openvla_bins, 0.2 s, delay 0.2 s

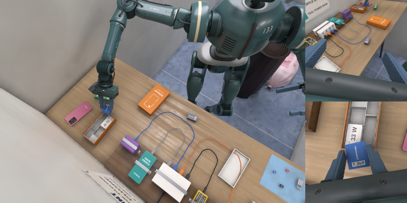R -233 28 885, -11 86 50, -96 -22 17, 41. L 497 -2 650, -91 22 35, 11 -70 71, 110. Base. Camera 891, -4 -44 -90

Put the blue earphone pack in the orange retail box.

116 154 117 128 138 149 83 128 128 128 128 128 128 255 128 128 128
